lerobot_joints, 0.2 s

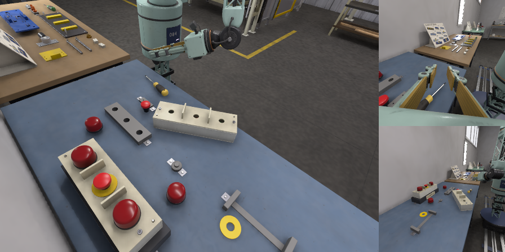R joints 18 55 114 -47 76 0, 423 -379 152, -79 -49 -37, -47 87 -15, 37. Torso joints 226. Base. Camera 1085 -895 569, -43 53 -74, 72 69 8
{"j1.pos": 18.0, "j2.pos": 55.1, "j3.pos": 113.5, "j4.pos": -46.7, "j5.pos": 75.9, "j6.pos": 0.1, "grip.pos": 21, "t1.pos": 226.0, "forward.pos": 0.0, "left.pos": 0.0, "turn_left.pos": 0.0}

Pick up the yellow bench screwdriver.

{"j1.pos": 22.2, "j2.pos": 54.9, "j3.pos": 105.4, "j4.pos": -38.6, "j5.pos": 75.4, "j6.pos": -3.3, "grip.pos": 29, "t1.pos": 225.9, "forward.pos": 0.1, "left.pos": -0.1, "turn_left.pos": 0.0}
